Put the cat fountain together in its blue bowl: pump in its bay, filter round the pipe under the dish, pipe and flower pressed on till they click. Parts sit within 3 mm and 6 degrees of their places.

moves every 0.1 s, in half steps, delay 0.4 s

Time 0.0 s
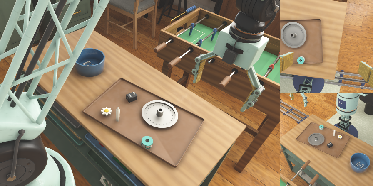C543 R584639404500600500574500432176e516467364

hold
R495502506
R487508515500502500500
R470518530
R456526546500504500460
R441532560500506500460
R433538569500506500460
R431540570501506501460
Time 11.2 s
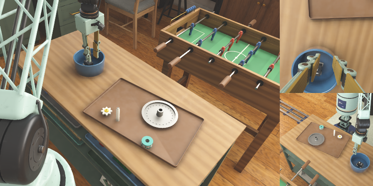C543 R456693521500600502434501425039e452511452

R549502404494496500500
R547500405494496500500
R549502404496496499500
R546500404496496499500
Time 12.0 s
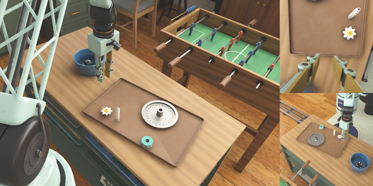C543 R478692476499600502439501421039e469496438

R545510411496496499500
R540514417496496499500
R531518436
R518522462
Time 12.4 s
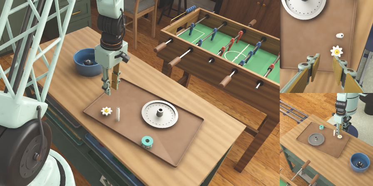C543 R489693455500600502442501419039e480493432

R506518484496498502500
hold
hold
hold
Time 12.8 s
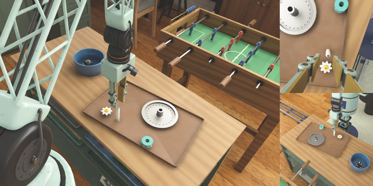C543 R494697443500600501443501418039e489495430

hold
hold
R503512500
R503528500
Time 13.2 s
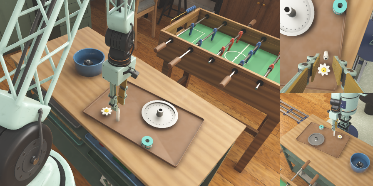C543 R494697443500600500443500418039e489496431

R501548501
R499558501
R500548500
R500530500
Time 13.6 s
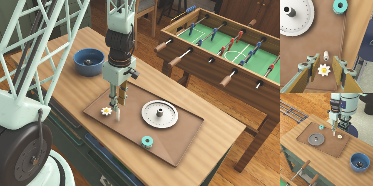C543 R495700443500600500443499418039e491498433

R499514499
hold
hold
R501498499501500499461
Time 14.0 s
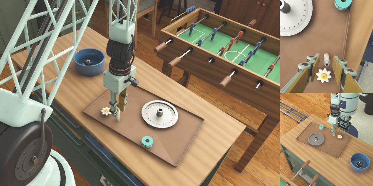C543 R495711443499600499443499418039e494508440

hold
R500500500
hold
hold
